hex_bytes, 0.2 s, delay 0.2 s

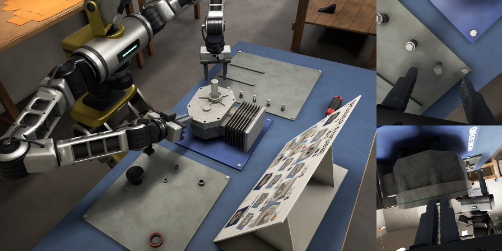R -52 640 711, 60 38 71, -76 0 65, 5. L 55 688 1000, 0 100 0, -100 0 5, 58. Base. Camera 1577, -5 68 73, 100 7 0

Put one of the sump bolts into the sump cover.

8067FA814800800800EE9800800800800800800788800800800
